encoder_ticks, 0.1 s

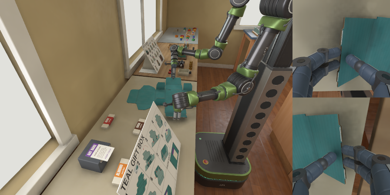R joints 24 6 86 51 -109 76, 464 -273 894, 0 22 -98, -1 -98 -22, 9, tips 0 -17 145, 12 9 145, -12 10 145. L joints 22 6 86 51 -109 77, 467 261 894, 0 -22 -98, 0 -98 22, 8, tips 0 16 145, 12 -9 145, -12 -9 145. Torso joints 755. Base. Camera 558 1026 1554, 10 -82 -57, -99 -10 -3
2322,2112,3022,2623,804,2912,9,0,-17,145,12,9,145,-12,10,145,2302,2112,3022,2626,812,2923,8,0,16,145,12,-9,145,-12,-9,145,755,0,0,2048

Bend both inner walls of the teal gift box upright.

2294,2098,3019,2550,856,2895,14,0,-17,145,12,15,146,-12,15,147,2275,2098,3016,2555,864,2904,14,0,17,145,12,-15,147,-12,-15,147,755,0,0,2048
